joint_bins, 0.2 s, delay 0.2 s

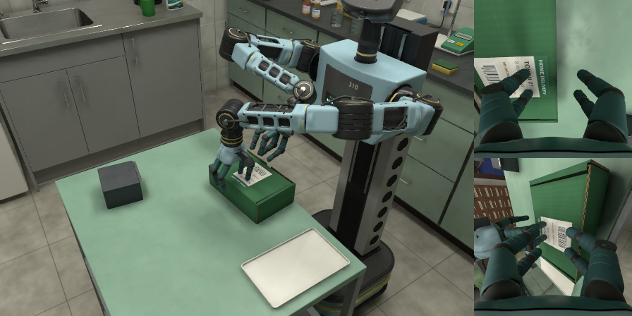R joints 107 25 -103 137 52 -91 -68, 409 -28 128, 73 5 -68, -68 -4 -73, 38, tips 19 -27 131, 19 27 131, -19 27 131, -19 -27 131. L joints 106 4 -111 63 114 -80 -122, 532 -4 92, 0 -1 -100, 100 6 -1, 69, tips 19 43 131, 19 -42 131, -19 -42 131, -19 43 131. Torso joints 595. Base. Camera 1004 769 850, -43 -68 -60, -84 54 0

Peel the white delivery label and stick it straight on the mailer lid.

134 170 135 115 171 139 68 90 128 128 128 128 128 128 128 128 128 128 128 128 139 137 125 158 132 136 148 153 128 128 128 128 119 128 128 132 127 128 128 128 128 128 128 128
